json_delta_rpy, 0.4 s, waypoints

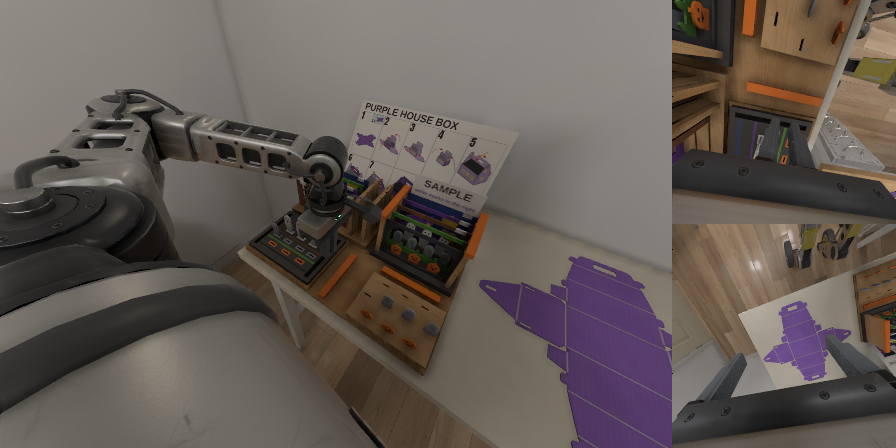R 342 -316 426, 0 0 -100, 0 100 0, 110. L 313 278 100, 0 0 -100, -99 -12 0, 14. Base. Head 43 45. Camera 99 56 483, 52 48 -71, 68 -73 0

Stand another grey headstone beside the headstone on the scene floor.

{"right": {"position": {"x": 0.0, "y": 0.0, "z": 0.4}}, "left": {"position": {"x": 15.3, "y": -147.6, "z": -8.0}, "rotation": {"roll": -0.3, "pitch": 0.0, "yaw": 0.1}}}
